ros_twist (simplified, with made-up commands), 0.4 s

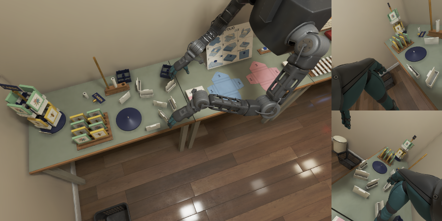R 497 -100 258, 0 0 -100, 100 0 0, 96, tips 15 -12 123, 21 106 124, 4 106 125, -13 107 122. L 626 220 279, 0 0 -100, -100 0 0, 96, tips 15 12 123, 21 -106 124, 4 -106 125, -13 -107 122. Base. Camera 840 661 1311, -14 -45 -88, -95 32 -1

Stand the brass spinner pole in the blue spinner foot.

right_twist: {linear: {x: 0.000, y: 0.000, z: 0.000}, angular: {x: 0.00, y: 0.00, z: 0.00}}
right_gripper: {position: 0.096}
right_thumb: {thumb_x: 0.000, thumb_y: 0.000, thumb_z: 0.000}
right_index: {index_x: 0.000, index_y: 0.000, index_z: 0.000}
right_middle: {middle_x: 0.000, middle_y: 0.000, middle_z: 0.000}
right_ring: {ring_x: 0.000, ring_y: 0.000, ring_z: 0.000}
left_twist: {linear: {x: 0.000, y: 0.000, z: 0.000}, angular: {x: 0.00, y: 0.00, z: 0.00}}
left_gripper: {position: 0.096}
left_thumb: {thumb_x: 0.000, thumb_y: 0.000, thumb_z: 0.000}
left_index: {index_x: 0.000, index_y: 0.000, index_z: 0.000}
left_middle: {middle_x: 0.000, middle_y: 0.000, middle_z: 0.000}
left_ring: {ring_x: 0.000, ring_y: 0.000, ring_z: 0.000}
cmd_vel: {linear: {x: 0.308, y: -0.002}, angular: {z: -0.002}}
